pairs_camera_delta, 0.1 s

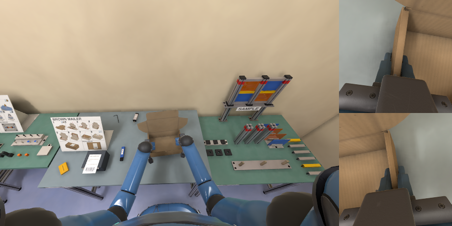R 79 198 930, -8 16 98, 99 -11 9, 14. L -144 235 917, -4 18 98, 99 -10 6, 20. Base. Camera 870, 0 -66 -75

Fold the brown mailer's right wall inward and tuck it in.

R: position x=-1 y=+5 z=+10 rotation rx=-0.5 ry=+0.0 rz=+0.0 grip=-4 | L: position x=-2 y=+9 z=+13 rotation rx=+1.5 ry=-0.7 rz=-0.1 | base forward=+0 left=+0 turn_left=+0.0
